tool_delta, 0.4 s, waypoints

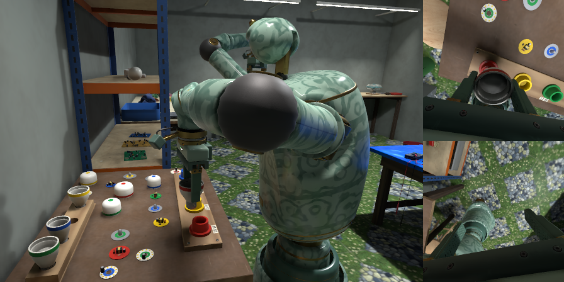R 219 74 1313, 0 100 -1, 65 1 76, 110. L -43 285 579, -1 100 0, -33 -1 94, 58. Base. Camera 411, 0 27 96, 100 -2 0

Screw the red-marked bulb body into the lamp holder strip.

R500500500 L479491506500499507494 B500500500
